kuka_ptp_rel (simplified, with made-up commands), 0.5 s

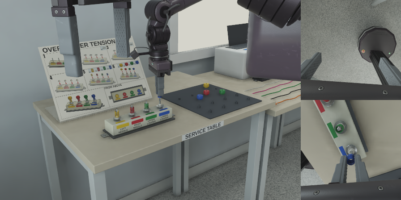R joints 98 44 -113 102 -72 2 105, 469 -207 959, 0 0 -100, 67 -74 0, 14. L joints 28 137 -11 131 -77 46 120, 286 394 1221, 0 0 -100, 0 -100 0, 110. Torso joints 809. Base. Camera 37 742 1308, 42 -84 -34, -90 -43 -3

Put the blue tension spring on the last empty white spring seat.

R: PTP_REL {A1 -0.25, A2 0.18, A3 -0.10, A4 -0.01, A5 0.21, A6 -0.24, A7 -0.18}
R: GRIP(0.0)
